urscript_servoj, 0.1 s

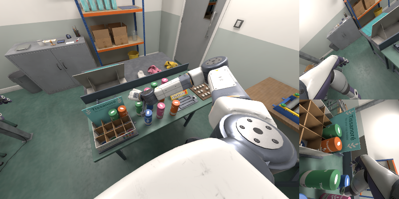R joints 81 53 -115 113 4 -46 51, 576 -214 184, 49 -32 -81, 68 72 13, 49, tips 15 3 125, 15 91 125, 6 43 74, -10 41 66, -22 39 60. L joints 85 51 -78 68 -107 61 -162, 712 395 351, 0 0 -100, -100 0 0, 96, tips 15 12 123, 21 -106 124, 4 -106 125, -13 -107 122, -28 -104 102. Torso joints 830. Base. Camera 115 -42 738, 55 -35 -76, -53 -85 0
servoj([1.4133, 0.9290, -2.0052, 1.9733, 0.0753, -0.7975, 0.8949]) # right
rq_move(124) # right
set_thumb([0.015, 0.003, 0.125]) # right
set_index([0.015, 0.091, 0.125]) # right
set_middle([0.006, 0.043, 0.074]) # right
set_ring([-0.010, 0.041, 0.066]) # right
set_little([-0.022, 0.039, 0.060]) # right
servoj([1.4761, 0.8976, -1.3555, 1.1862, -1.8685, 1.0595, -2.8252]) # left
rq_move(0) # left
set_thumb([0.015, 0.012, 0.123]) # left
set_index([0.021, -0.106, 0.124]) # left
set_middle([0.004, -0.106, 0.125]) # left
set_ring([-0.013, -0.107, 0.122]) # left
set_little([-0.028, -0.104, 0.102]) # left
set_torso([0.830])
set_base([0.000, 0.000, 0.0000])

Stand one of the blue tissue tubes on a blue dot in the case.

servoj([1.4619, 0.9259, -2.0336, 1.8243, 0.1125, -0.6375, 0.8831]) # right
set_index([0.015, 0.092, 0.125]) # right
set_middle([0.006, 0.044, 0.073]) # right
set_ring([-0.010, 0.041, 0.065]) # right
set_little([-0.022, 0.040, 0.059]) # right
servoj([1.4787, 0.8972, -1.3551, 1.1850, -1.8675, 1.0628, -2.8267]) # left
set_torso([0.828])
set_base([0.000, 0.000, -0.0001])
